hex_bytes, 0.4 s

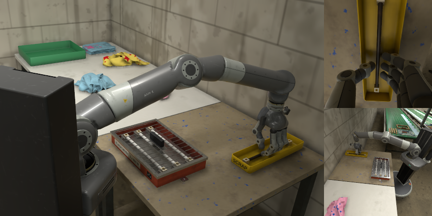R 450 707 1130, 0 100 2, 56 2 -83, 13, tips 0 -19 175, 30 19 178, 0 18 178, -30 18 178. Base. Camera 751, 2 44 90, 100 -5 0

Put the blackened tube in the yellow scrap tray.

8067F9633800800800E2B8007E080180080080080081180180080C801800800800
